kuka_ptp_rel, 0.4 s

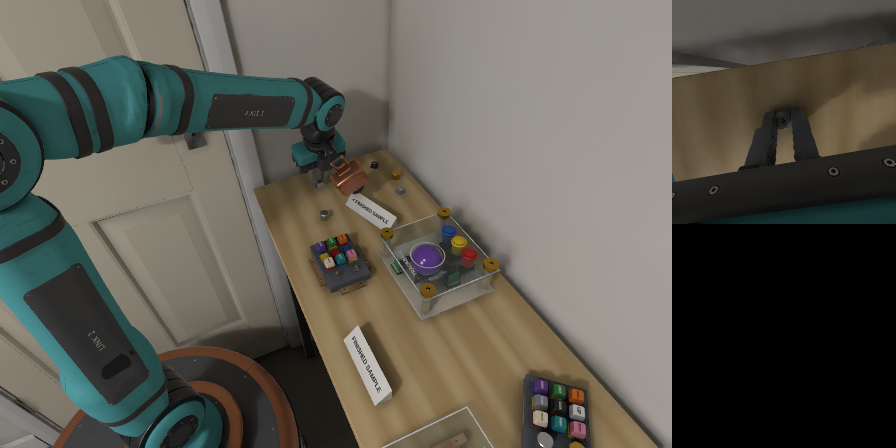R joints -17 -2 118 13 59 109, 587 202 14, 3 20 -98, 99 -14 0, 17. Camera 213 -483 632, 36 61 -70, 82 -57 -7

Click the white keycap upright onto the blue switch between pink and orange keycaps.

PTP_REL {A1 0.09, A2 -0.65, A3 -1.07, A4 -0.21, A5 1.69, A6 0.34}
GRIP(0.5)
